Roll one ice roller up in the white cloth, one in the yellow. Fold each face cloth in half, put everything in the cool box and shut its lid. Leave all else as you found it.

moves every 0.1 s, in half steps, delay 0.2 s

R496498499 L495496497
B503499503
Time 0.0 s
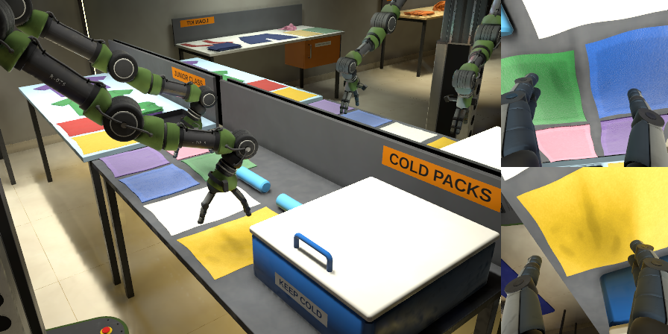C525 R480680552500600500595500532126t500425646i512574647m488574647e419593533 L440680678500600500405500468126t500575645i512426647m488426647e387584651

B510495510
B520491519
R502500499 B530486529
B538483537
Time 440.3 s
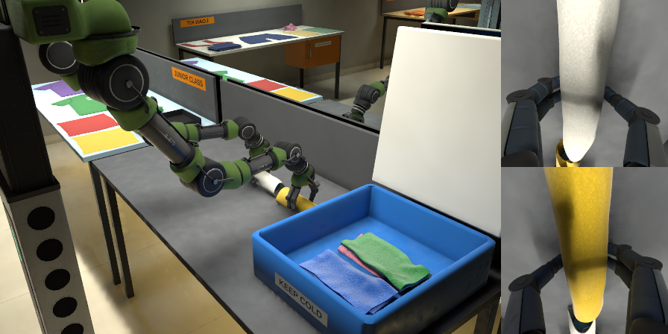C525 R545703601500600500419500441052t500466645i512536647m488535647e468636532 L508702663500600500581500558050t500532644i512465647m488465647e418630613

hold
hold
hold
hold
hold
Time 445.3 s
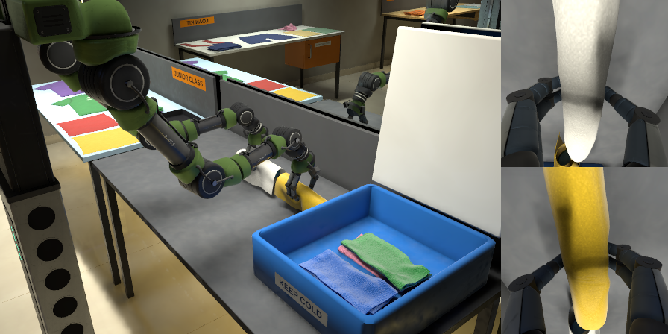C525 R545689601500600500419500441051t500467644i512535647m488536647e467637531 L507687662501600500581499558050t500533644i512465647m488465647e416632611

R500426500 L482430487
R500428500 L479430485
R502430501 L476432483
R502430501 L474434481
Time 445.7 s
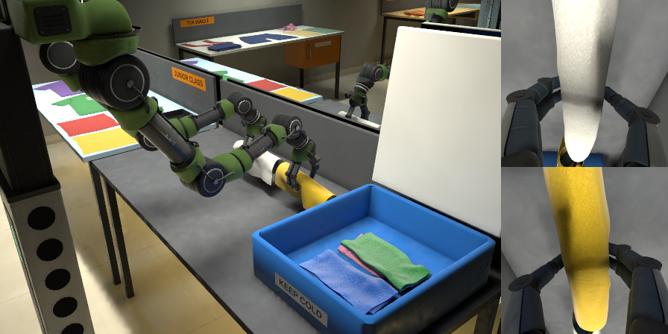C525 R545678601500600500418500442051t500467644i512535647m488536647e468636532 L506676661501600500581499558050t500533644i512465647m488466647e415633611

R502428504 L472436480
R502430504 L470436479
R501434503 L470440479
R501438503 L470444479
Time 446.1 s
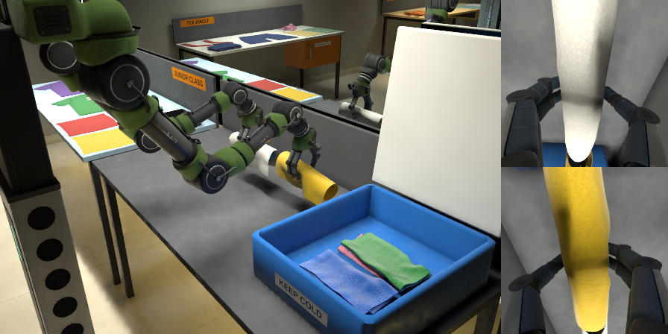C525 R546668602500600500418500442051t500467644i512535647m488536647e470634534 L502666658501600500581499558050t500533644i512465647m488466647e413635610

R501442503 L470448479
R501448503 L472452480
R502454501 L474458481
R502460501 L477464484
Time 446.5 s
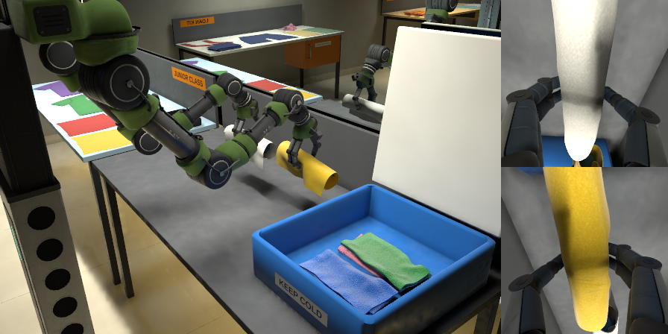C525 R546658603500600500418500442051t500467644i512535647m488536647e472632536 L498658655501600500581499558050t500533644i512465647m488466647e412636609

R500472500500502500500 L483474489
hold
R498490499
hold
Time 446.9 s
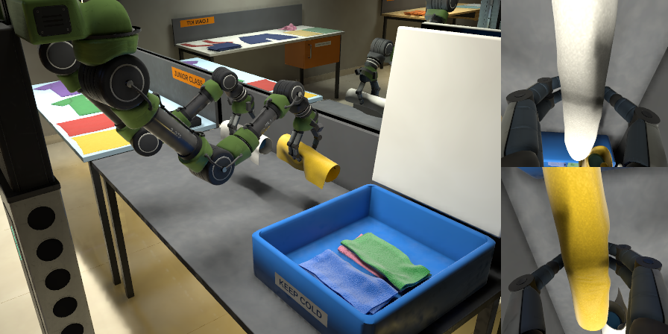C525 R547652603500600500418500442051t500467644i512535647m488536647e474630538 L494652653501600500581499558050t500532644i512465647m488466647e411637608

hold
hold
hold
hold
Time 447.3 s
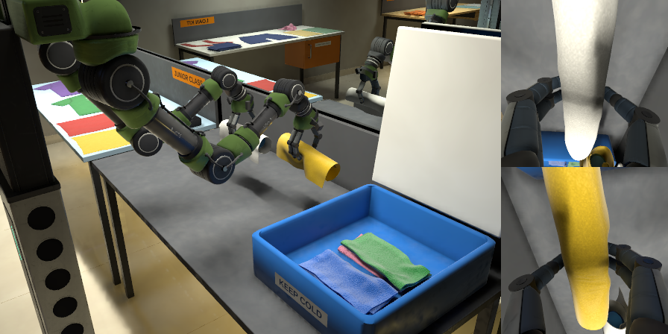C525 R547652603500600500418500443051t500467644i512535647m488536647e474629538 L494652653500600500581500558050t500533644i512465647m488466647e411637608

R498494496
hold
hold
hold
hold
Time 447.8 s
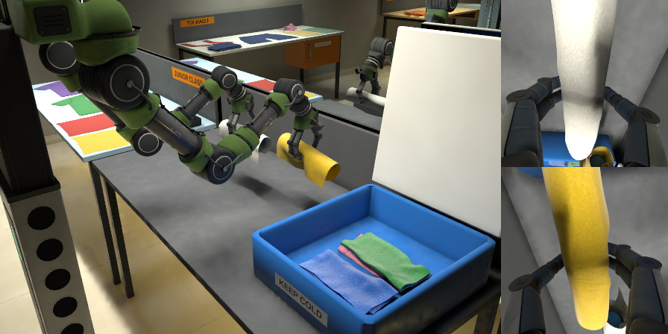C525 R547651603500600500418500443051t500467644i512535647m488536647e474629538 L494652653500600500581500558050t500533644i512465647m488466647e411637608

hold
hold
hold
hold
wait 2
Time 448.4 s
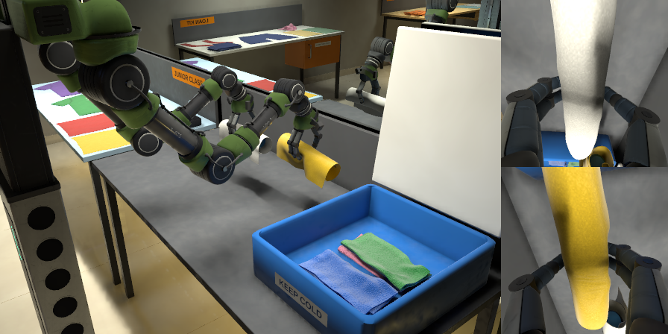C525 R547651603500600500418500443051t500467644i512535647m488536647e474629538 L494652653500600500581500558050t500533644i512465647m488466647e411637608

hold
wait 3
B500499500
hold
B500498500
